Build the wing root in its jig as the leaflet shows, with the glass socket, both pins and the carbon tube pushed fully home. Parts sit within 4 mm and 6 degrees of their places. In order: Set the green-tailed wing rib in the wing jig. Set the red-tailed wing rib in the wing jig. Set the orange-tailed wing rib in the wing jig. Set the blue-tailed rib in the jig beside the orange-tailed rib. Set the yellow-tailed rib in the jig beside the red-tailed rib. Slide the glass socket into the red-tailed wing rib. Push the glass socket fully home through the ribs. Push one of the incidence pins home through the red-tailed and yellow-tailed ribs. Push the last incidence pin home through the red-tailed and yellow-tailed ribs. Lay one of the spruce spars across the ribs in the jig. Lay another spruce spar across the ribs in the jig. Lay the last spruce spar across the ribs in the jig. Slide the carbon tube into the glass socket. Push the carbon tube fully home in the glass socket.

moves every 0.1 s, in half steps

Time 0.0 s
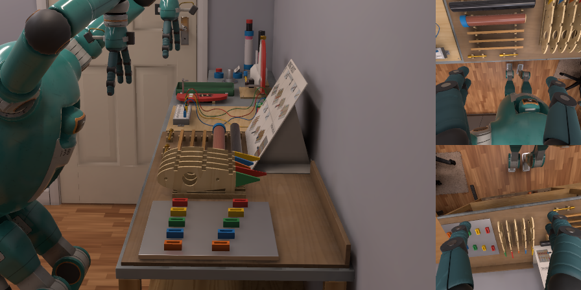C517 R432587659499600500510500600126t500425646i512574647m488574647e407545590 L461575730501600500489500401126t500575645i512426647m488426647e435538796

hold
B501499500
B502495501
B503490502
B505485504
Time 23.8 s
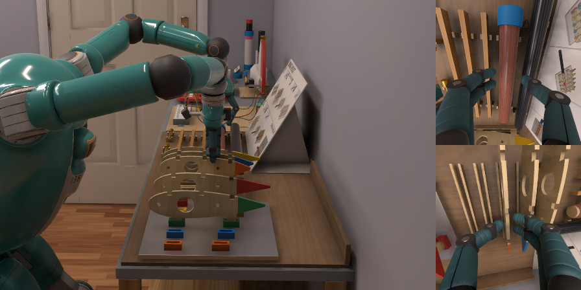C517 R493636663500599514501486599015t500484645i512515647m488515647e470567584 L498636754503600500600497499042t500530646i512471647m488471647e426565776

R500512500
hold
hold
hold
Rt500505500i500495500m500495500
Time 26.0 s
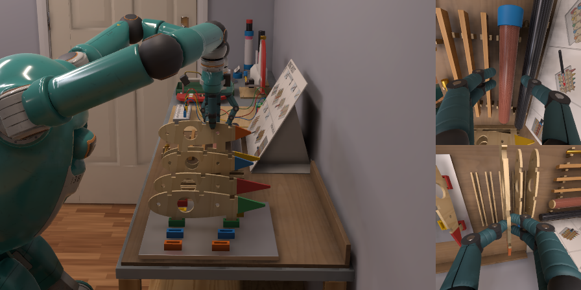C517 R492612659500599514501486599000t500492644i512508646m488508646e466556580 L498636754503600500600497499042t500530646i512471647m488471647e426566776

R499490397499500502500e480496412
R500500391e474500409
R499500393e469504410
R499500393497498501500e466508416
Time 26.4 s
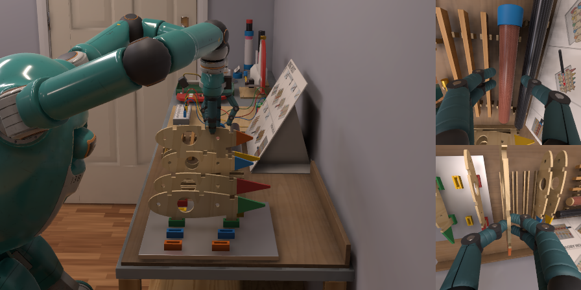C517 R493610636500599514501486599000t500492644i512508646m488508646e460556560 L498636754503600500600497499042t500530646i512471647m488471647e426565776

R497500392e461510420
R499500393499500502500e456510422
R500502391e453512427
R499498393e450512432
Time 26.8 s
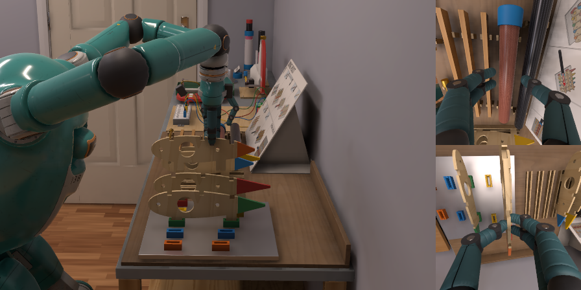C517 R493610612499599513501487599000t500492644i512508646m488508646e450558543 L498636754504600500600496499042t500530646i512471647m488471647e426565776

R497502392497500501500e447512437
R499500393497500501500
R499500393
R500500391499500502500
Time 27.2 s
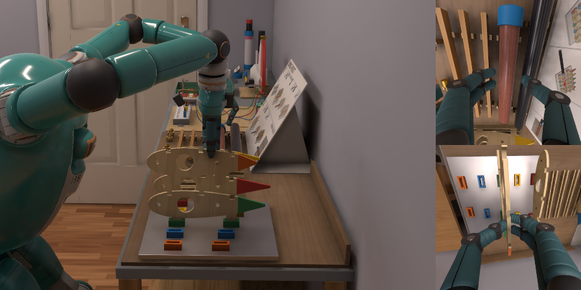C517 R492610592499599512500488599000t500492644i512508646m488508646e439561529 L498636754503600500600497499042t500530646i512471647m488471647e426565776

R500498395
R500498395497500501500
R500512407e461508475
R499534431499500502500e471506482
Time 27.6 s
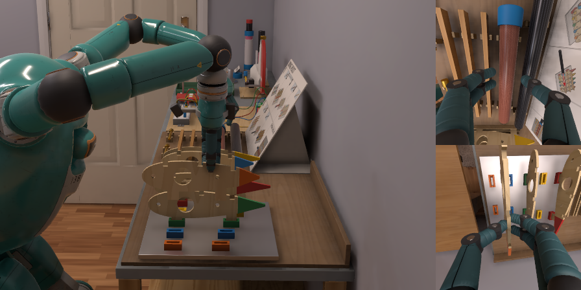C517 R493611566498599512501488599000t500492644i512508646m488508646e429564522 L498636754503600500600497499042t500530646i512471647m488471647e426565776

R500552459
R501566485
R501568498
R500554500
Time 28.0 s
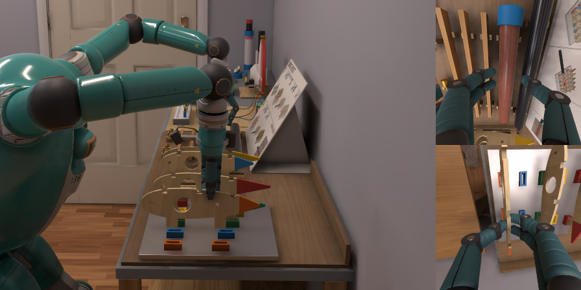C517 R493624561497599512501488599000t500492644i512508646m488508646e427567520 L498636754503600500600497499042t500530646i512471647m488471647e426565776

R500534500
R500514500
hold
hold
R500500500
